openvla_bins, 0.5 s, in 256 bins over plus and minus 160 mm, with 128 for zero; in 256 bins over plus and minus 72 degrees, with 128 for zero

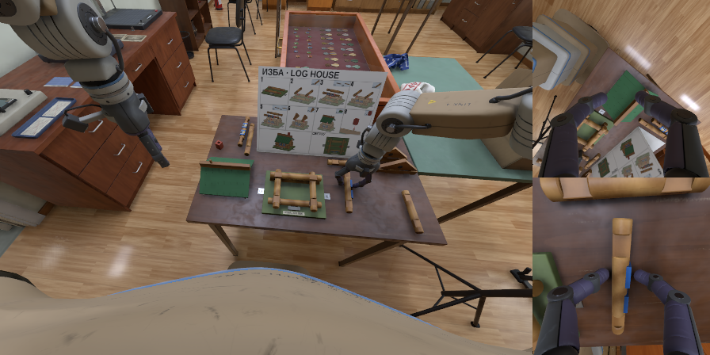R 293 22 651, 0 54 84, 98 15 -10, 32, tips 0 -24 146, 0 25 147. L -242 -53 417, 0 54 84, -58 -69 45, 36, tips 0 26 146, 0 -26 146. Base. Head 5 57. Camera 576, 0 -54 -84

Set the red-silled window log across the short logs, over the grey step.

128 128 128 128 128 128 11 128 134 128 128 122 128 128 128 128 128 128 128 72 128 128 128 128 128 128 128 128 128 128 128
